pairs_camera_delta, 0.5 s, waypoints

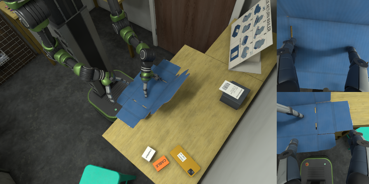R -113 -1 1201, 60 69 41, -61 72 -32, 126, tips 0 -75 145, 12 74 147, -12 74 147. L 94 -32 1257, 37 59 72, -60 74 -30, 126, tips 0 75 145, 12 -74 147, -12 -73 147. Base. Camera 1913, -14 -50 -86

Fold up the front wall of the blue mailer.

R: position x=+0 y=+0 z=+0 thumb thumb_x=+0 thumb_y=+1 thumb_z=+0 index index_x=+0 index_y=-1 index_z=+0 middle middle_x=+0 middle_y=+0 middle_z=-1 | L: position x=+17 y=+12 z=-8 rotation rx=+0.1 ry=+0.0 rz=+0.0 thumb thumb_x=+0 thumb_y=-1 thumb_z=+1 middle middle_x=+0 middle_y=+0 middle_z=+1 | base forward=-17 left=+0 turn_left=+0.0
